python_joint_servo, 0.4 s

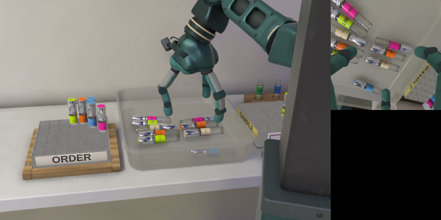R joints -41 3 103 30 -91 113, 313 251 70, 10 -9 -99, 36 -93 12, 110, tips 0 -63 153, 54 31 153, -54 31 153. Torso joints 812. Base. Camera -459 135 427, 88 21 -43, 24 -97 1
arm.servo_j([-0.720, 0.049, 1.806, 0.519, -1.584, 1.975])
arm.gripper.move(0.110)
arm.move_thumb(0.000, -0.063, 0.153)
arm.move_index(0.054, 0.031, 0.153)
arm.move_middle(-0.054, 0.031, 0.153)
torso.move(0.812)
base.move(0.000, 0.000, 0.000)

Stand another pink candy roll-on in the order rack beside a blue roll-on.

arm.servo_j([-0.597, 0.058, 1.745, 0.586, -1.524, 2.098])
arm.move_thumb(0.000, -0.064, 0.153)
arm.move_index(0.055, 0.031, 0.153)
arm.move_middle(-0.055, 0.031, 0.153)
